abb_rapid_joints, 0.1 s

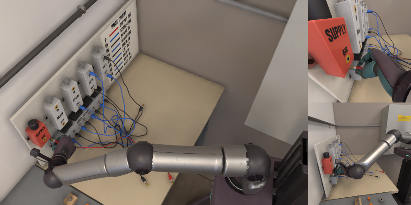R joints -16 84 -1 33 113 -74 -15, 808 -1 137, 65 -35 -68, -32 -93 17, 1, tips 13 36 125, 15 59 127, 7 45 64, -10 43 57, -22 41 52. Torso joints 789. Base. Camera 245 507 1280, 16 -57 -80, -96 -27 0
MoveAbsJ [-15.9,83.6,-1.4,32.8,112.7,-73.8,-15.2], vmax, fine, tool0;
g_MoveTo 1.1;
Set_thumb [13.4,35.7,125.1];
Set_index [15.5,58.8,126.8];
Set_middle [6.9,44.9,63.9];
Set_ring [-9.8,42.8,57.0];
Set_little [-21.8,41.0,51.9];
Set_torso [789.3];
Set_base [0.0,0.0,0.0];

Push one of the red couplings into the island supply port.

MoveAbsJ [-15.6,85.3,-1.3,29.5,112.6,-74.2,-16.5], vmax, fine, tool0;
g_MoveTo 0.0;
Set_thumb [15.5,47.5,122.2];
Set_index [17.4,47.5,123.8];
Set_middle [6.8,44.9,63.6];
Set_ring [-10.2,43.1,56.7];
Set_little [-21.5,40.9,51.8];
